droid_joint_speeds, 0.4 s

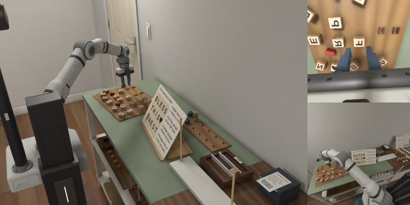R joints 51 53 62 -1 65 -63, 491 -544 118, -1 0 -100, 20 -98 0, 31. Torso joints 546. Base. Camera -1374 30 978, 82 -34 -46, -40 -91 -5

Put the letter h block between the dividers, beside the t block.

[-0.38, 0.21, -0.35, -0.01, 0.14, -0.23, 0.72, 0.000, 0.000, 0.000, 0.000]
